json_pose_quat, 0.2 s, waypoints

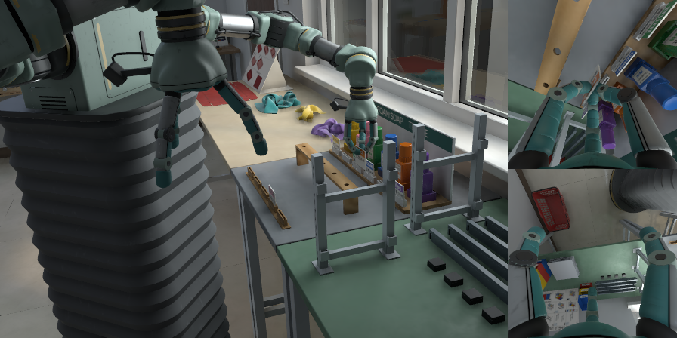R 437 -284 400, 0 0 -100, 0 100 0, 142, tips 0 -82 147, 71 41 147, -71 41 147. L 450 493 122, 0 -1 -100, -17 99 -1, 0, tips 0 7 146, 9 -5 146, -6 -2 146. Base. Camera 792 -807 620, -43 82 -37, 90 43 -9
{"right": {"position": [0.437, -0.284, 0.400], "rotation": [0.001, 0.000, -1.000, 0.000], "gripper": 0.142, "thumb": [0.000, -0.082, 0.147], "index": [0.071, 0.041, 0.147], "middle": [-0.071, 0.041, 0.147]}, "left": {"position": [0.450, 0.493, 0.122], "rotation": [0.001, 0.086, -0.996, 0.004], "gripper": 0.000, "thumb": [0.000, 0.007, 0.146], "index": [0.009, -0.005, 0.146], "middle": [-0.006, -0.002, 0.146]}, "base": [0.000, 0.000, 0.000]}

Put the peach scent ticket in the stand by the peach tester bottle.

{"right": {"position": [0.436, -0.285, 0.400]}, "left": {"position": [0.501, 0.497, 0.113], "rotation": [0.001, 0.084, -0.996, 0.004], "thumb": [0.000, -0.002, 0.141], "index": [-0.004, 0.003, 0.138], "middle": [0.007, 0.004, 0.138]}}
